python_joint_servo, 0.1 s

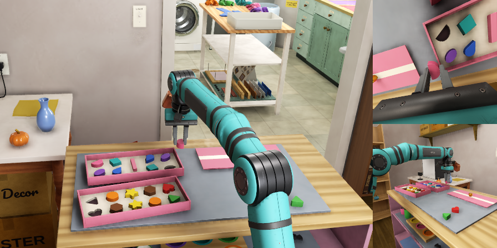R joints -19 24 66 0 89 15, 857 271 94, 0 0 -100, -7 100 0, 24. Base. Camera -559 338 852, 90 -5 -44, -4 -100 4
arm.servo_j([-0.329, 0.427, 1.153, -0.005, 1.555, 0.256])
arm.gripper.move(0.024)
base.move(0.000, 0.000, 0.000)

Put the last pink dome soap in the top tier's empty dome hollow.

arm.servo_j([-0.347, 0.397, 1.196, 0.002, 1.541, 0.483])
arm.gripper.move(0.015)
